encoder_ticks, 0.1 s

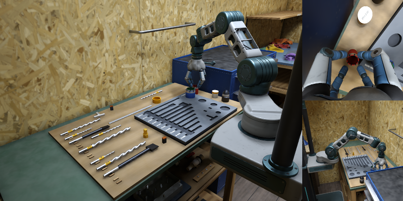R joints 53 -29 42 79 0 59 -99, 585 -321 78, 0 0 -100, 26 97 0, 48, tips 0 -35 156, 32 0 156, 0 32 156, -33 0 156. Torso joints 578. Base. Camera -178 757 567, 67 -62 -42, -69 -73 -3
2649,1721,2530,2950,2046,2715,923,48,0,-35,156,32,0,156,0,32,156,-33,0,156,578,0,0,2048

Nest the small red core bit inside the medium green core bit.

2651,1718,2543,2961,2046,2690,923,47,0,-36,157,36,0,157,0,36,157,-36,0,157,578,0,0,2048
